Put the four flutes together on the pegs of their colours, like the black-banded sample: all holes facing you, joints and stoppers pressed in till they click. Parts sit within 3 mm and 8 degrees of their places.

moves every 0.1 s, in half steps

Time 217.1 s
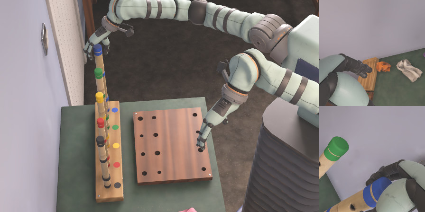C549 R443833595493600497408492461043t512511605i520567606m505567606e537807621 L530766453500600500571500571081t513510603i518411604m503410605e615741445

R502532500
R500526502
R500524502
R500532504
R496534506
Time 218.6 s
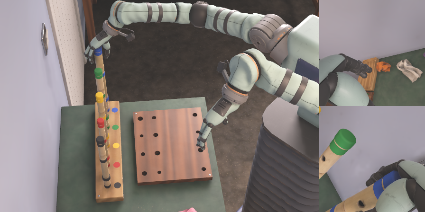C549 R443837595491600496408491461043t513511605i520567606m505567606e538809621 L530766453500600500571500571081t513510603i518411604m503410605e615741445

R502470502t500499500i500501500m500502500
R502438502t500493500i500507500m500507500
R504408500t500492500i500508500m500508500
R514392500500498500500
R554426505502494498500
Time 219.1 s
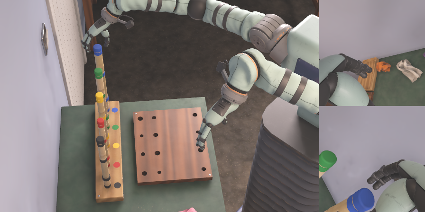C549 R443822596492600496408491461056t513505605i520574606m505574606e536800622 L529766453500600500571500571081t513510603i518411604m503410605e615741445

R598472514502490496500e557518545
R620500522502486494500
R624514524504484492500
R622520522504486490500
R612520518502486492500
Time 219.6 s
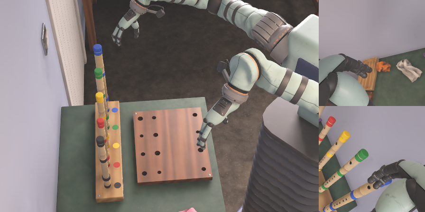C549 R470818600496600499413496451059t513504605i520575606m505575606e557807635 L530765454500600500571500571081t513510603i518411604m503410605e615741445

R582526512502490494500
R548530507502494494500
R522520502
R508506500
hold
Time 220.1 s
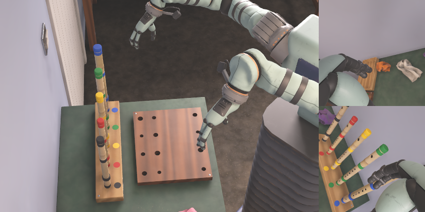C549 R486825602500600500416500446059t513504605i520575606m505575606e567811638 L530766453500600500571500571081t513510603i518411604m503410605e615741445

hold
hold
hold
hold
hold
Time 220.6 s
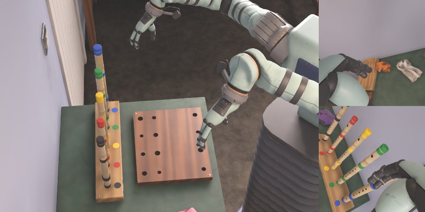C549 R486825603500600500416500446059t513504605i520575606m505575606e567811638 L530766453500600500571500571081t513510603i518411604m503410605e615741445

hold
hold
hold
hold
hold
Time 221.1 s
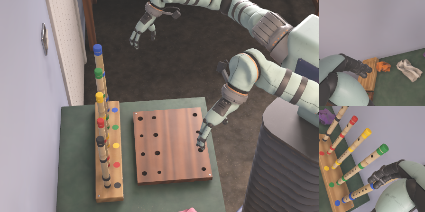C549 R486825603500600500416500446059t513504605i520575606m505575606e567811638 L530766453500600500571500571081t513510603i518411604m503410605e615741445

hold
hold
hold
hold
hold
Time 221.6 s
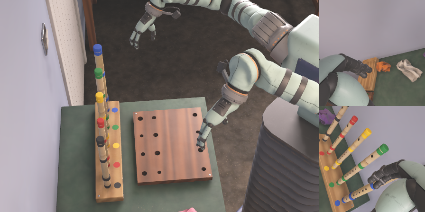C549 R486825603500600500416500446059t513504605i520575606m505575606e567811638 L530766453500600500571500571081t513510603i518411604m503410605e615741445

done
